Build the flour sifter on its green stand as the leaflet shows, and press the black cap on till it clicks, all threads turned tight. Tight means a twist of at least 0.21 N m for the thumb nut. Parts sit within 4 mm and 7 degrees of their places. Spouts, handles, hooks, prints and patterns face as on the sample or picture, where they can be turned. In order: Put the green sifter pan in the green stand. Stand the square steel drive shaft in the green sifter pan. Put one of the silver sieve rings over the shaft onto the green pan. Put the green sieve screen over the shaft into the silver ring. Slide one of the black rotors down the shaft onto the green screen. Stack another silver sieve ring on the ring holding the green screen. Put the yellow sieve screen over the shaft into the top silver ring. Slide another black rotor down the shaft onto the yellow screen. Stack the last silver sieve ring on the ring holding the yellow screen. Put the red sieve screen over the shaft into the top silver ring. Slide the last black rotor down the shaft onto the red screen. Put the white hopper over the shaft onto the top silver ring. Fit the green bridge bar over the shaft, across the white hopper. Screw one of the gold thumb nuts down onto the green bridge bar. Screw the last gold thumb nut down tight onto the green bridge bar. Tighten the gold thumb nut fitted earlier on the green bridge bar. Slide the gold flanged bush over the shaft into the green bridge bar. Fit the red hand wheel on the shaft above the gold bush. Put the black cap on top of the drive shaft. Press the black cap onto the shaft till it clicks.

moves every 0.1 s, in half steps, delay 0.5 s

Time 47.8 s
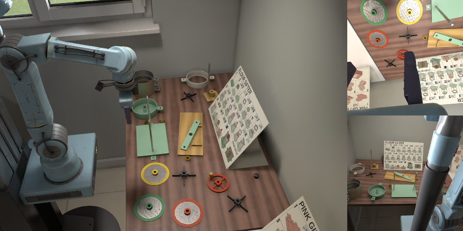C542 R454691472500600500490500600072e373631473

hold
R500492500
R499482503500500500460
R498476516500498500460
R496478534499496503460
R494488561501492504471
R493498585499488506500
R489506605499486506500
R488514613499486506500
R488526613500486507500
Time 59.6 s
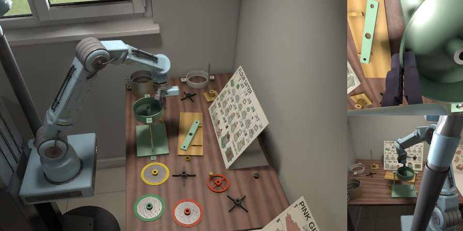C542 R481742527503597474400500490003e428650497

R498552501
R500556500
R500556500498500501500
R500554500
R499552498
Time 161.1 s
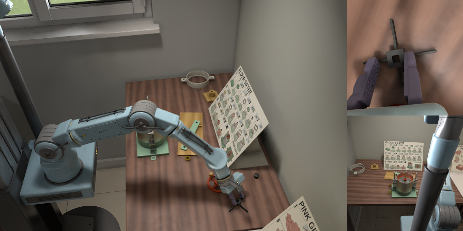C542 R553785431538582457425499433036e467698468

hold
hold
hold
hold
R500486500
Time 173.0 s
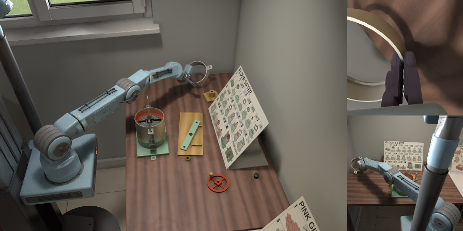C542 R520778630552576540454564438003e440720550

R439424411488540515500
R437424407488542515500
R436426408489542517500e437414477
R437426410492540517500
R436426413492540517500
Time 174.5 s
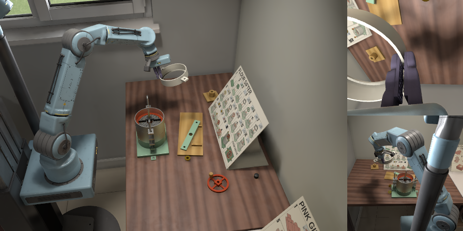C542 R474725565521596481403523510003e402650524

R467530457504522509500
R481540479502512506500e497500502
R493538493
R497522499
hold
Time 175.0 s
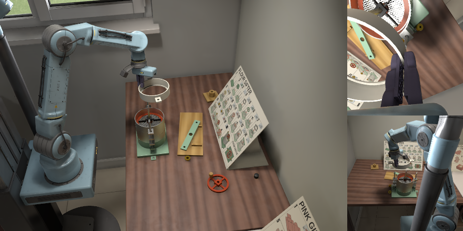C542 R454720539494599484414503550003e394639506

hold
hold
R500510500501500497500
R500520500501500494500
R500524500501498494500
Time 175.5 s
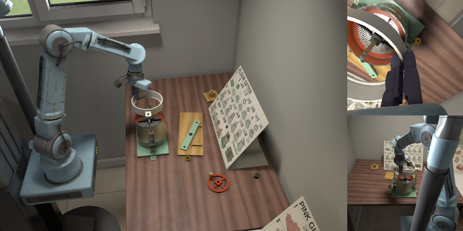C542 R451729535490598486418499557003e394640507

R502522499
R502514499501500497500
R500508500
R498506501
R500506500
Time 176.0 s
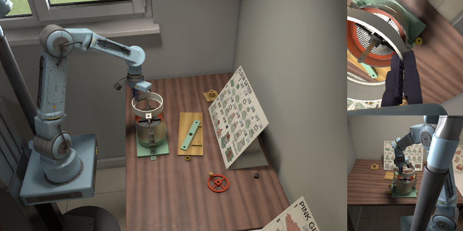C542 R451732535492599487417501556003e394640507

R500504500
R500502500
R500502500
hold
hold
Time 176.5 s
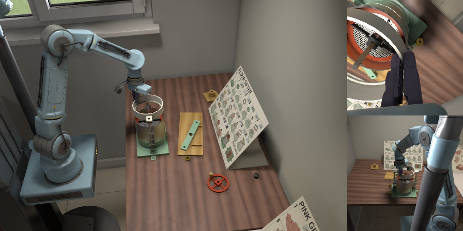C542 R451735535493599487417502556003e395641508

hold
R500506500
R500510500
R500512500
R500510500
R500508500
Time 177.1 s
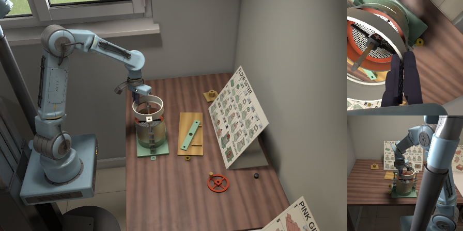C542 R451736535493599487417502556003e395641509

R500504500
R500502500500500500500
hold
hold
hold
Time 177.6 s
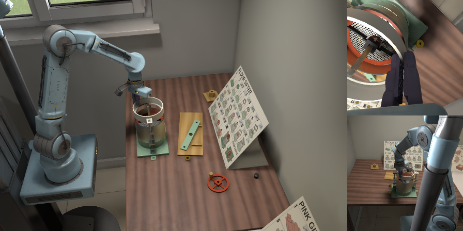C542 R451739535493599487417502556003e396641510

R500510500
R500522500
R500526500
R500520500
R500514500
R500508500500500500500
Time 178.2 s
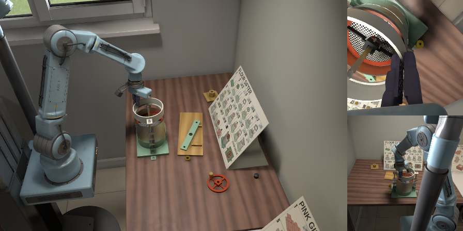C542 R451739535493599487417501556003e396642511

R500504500
hold
hold
R500500500500500500510
R500500500500500500507
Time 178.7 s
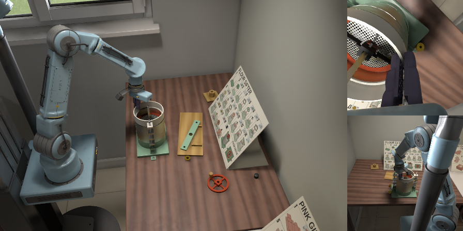C542 R451745535493599487417501556003e398643513

hold
hold
hold
R498490501
R497476502
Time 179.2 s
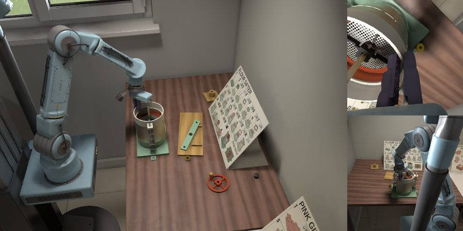C542 R451745535493599487417501556013e398643513

R498452501
R503434501
R518430498497498502500
R538440497496496505531
R569468496493494507500
R593494492489492509500e564540554
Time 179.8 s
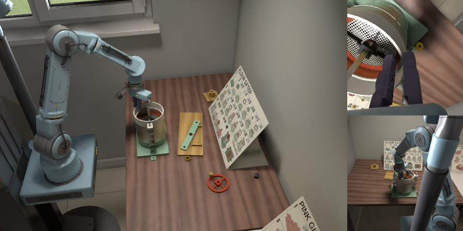C542 R450740535493599487417501556013e396642510

R607522492486490511500
R609542491485490510500
R602562488487490509500
R594578491488492508500
R584592493490492507500
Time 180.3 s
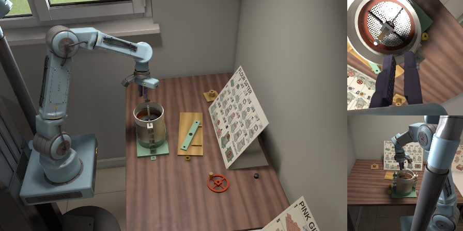C542 R464727534489598482415500552013e403645513

R574600493489492505500
R569602493491494504500
R568604494493494504500
R554594496493496504500
R539582498494496502500e541580516
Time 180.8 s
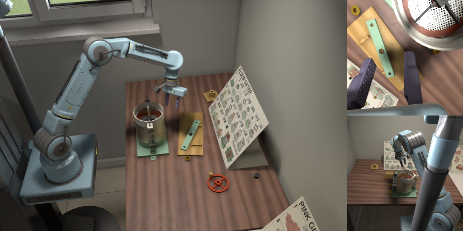C542 R491745532482593469411498545044e429666526

R523560499e523554514
R509536499
R502518499
R500508500500500500500
hold
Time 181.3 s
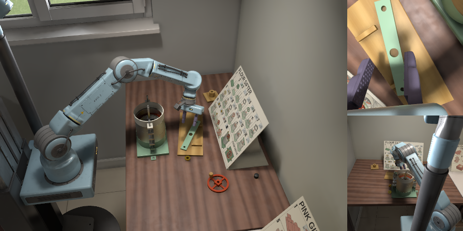C542 R508771530480590460409498540044e446692530

hold
R501512502
R501526502
R501536502
R501538502
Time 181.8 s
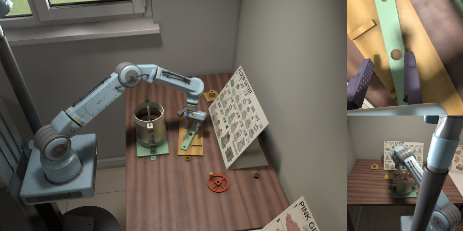C542 R509776530481590460408498540044e448695531

R503532501
R504520499
R502510499
hold
hold
